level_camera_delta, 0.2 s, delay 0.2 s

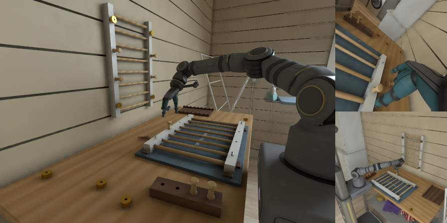R 12 186 716, 0 100 0, -74 0 -68, 50, tips 13 -2 105, 16 83 106, 4 37 75. Base. Camera 309, 0 24 97, 100 0 0

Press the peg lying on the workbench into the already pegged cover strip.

R500500500500500500511t500492498i497506498m501499488
